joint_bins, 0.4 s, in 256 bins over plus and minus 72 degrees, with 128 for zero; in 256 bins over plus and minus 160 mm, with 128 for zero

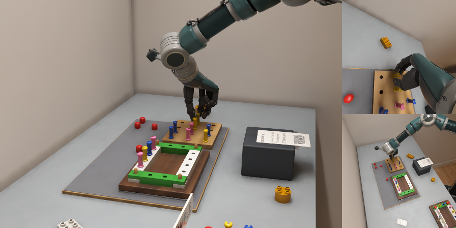R joints 41 105 -92 63 97 -78 133, 49 -757 49, -1 1 -100, -100 -9 1, 18, tips 15 31 124, 24 63 125, 6 64 125, -10 40 66, -22 39 60. Torso joints 669. Base. Camera 829 74 443, -60 -73 -33, -77 64 0

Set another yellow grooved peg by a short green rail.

128 128 128 128 128 128 128 5 128 135 128 127 121 128 128 122 128 128 128 128 128 128 128 128 128 128 128
